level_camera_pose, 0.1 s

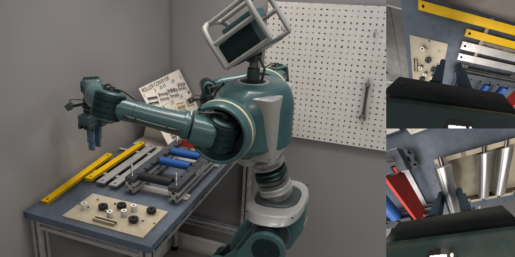R 65 700 1872, 0 100 0, 41 0 91, 31. L -330 599 1473, -1 100 -1, 41 1 91, 26. Base. Camera 1586, 0 34 94, 100 -1 0
R516675718500600500541500591031 L418650618499600499541501591026 B500500500

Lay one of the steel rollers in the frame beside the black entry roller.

R514664713500600500541500591000
